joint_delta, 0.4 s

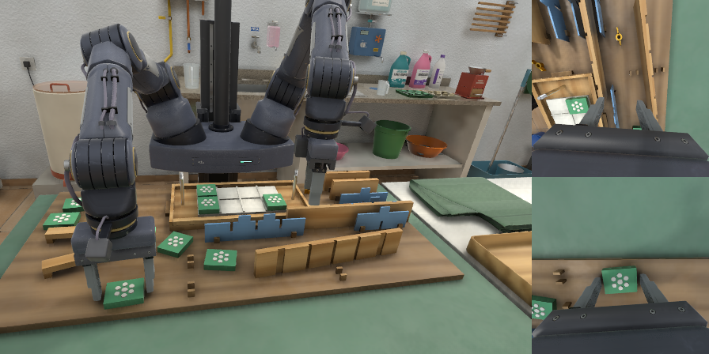R joints 2 68 0 43 -21 69 1, 668 -222 33, 0 0 -100, 9 -100 0, 70. L joints -18 45 -10 76 -14 64 96, 559 130 141, 0 0 -100, 98 -19 0, 58. Torso joints 538. Base. Camera 1114 -108 452, -87 22 -43, 21 98 7

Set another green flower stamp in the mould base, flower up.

R499503500494500505501450 B500500500
